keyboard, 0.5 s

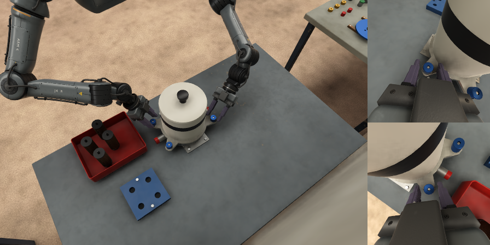R -147 918 512, 48 87 -11, -24 1 -97, 45. L 129 919 534, -47 61 -64, -80 0 59, 45. Base. Camera 994, -1 88 48, 100 1 0

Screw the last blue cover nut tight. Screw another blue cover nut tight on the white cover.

R> a21 r47 s49 e6 L> d26 r52 w26 i1 q2 l1
